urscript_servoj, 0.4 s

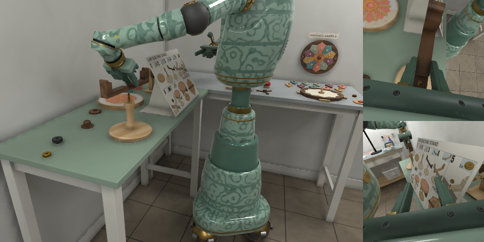R joints -14 70 -32 130 -27 23 -128, 268 -140 241, 34 93 -17, 94 -34 0, 44. L joints 33 72 -43 69 153 -106 104, 368 466 198, -6 -66 -75, -100 8 0, 27. Torso joints 488. Base. Camera -125 1297 434, 30 -87 -38, -94 -34 2
servoj([-0.2475, 1.2237, -0.5670, 2.2691, -0.4791, 0.3990, -2.2331]) # right
rq_move(153) # right
servoj([0.5817, 1.2594, -0.7524, 1.2024, 2.6730, -1.8530, 1.8099]) # left
rq_move(192) # left
set_torso([0.488])
set_base([0.000, 0.000, 0.0000])

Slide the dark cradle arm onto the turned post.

servoj([0.5567, 1.2676, -0.7512, 1.2024, 2.6761, -1.8382, 1.7794]) # left
rq_move(215) # left
set_base([0.000, 0.000, 0.0001])
